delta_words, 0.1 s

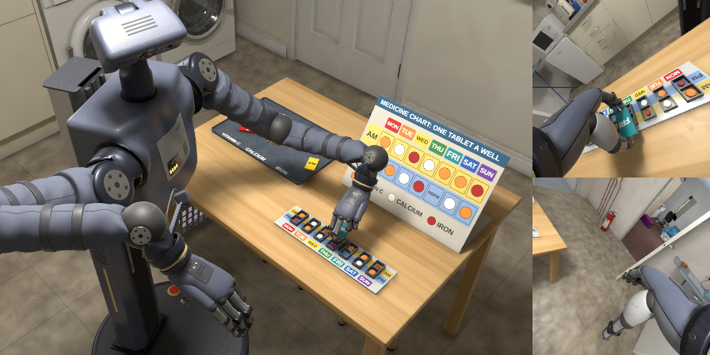R -90 846 594, 0 100 0, 95 0 -33, 96, tips 15 -12 123, 21 106 124, 4 106 125, -13 107 122, -28 104 102. L 211 1182 1101, 0 100 1, 62 -1 79, 54, tips 15 -11 124, 24 -80 125, 7 -80 125, -10 -43 56, -22 -41 51. Base. Camera 1236, 0 67 74, 100 0 0

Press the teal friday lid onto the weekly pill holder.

R right 0 tipaway 0 L right 11 down 5 near 40 cw 5 close 15t502472495i499514498m500514497r500500500l501500500 B500500500
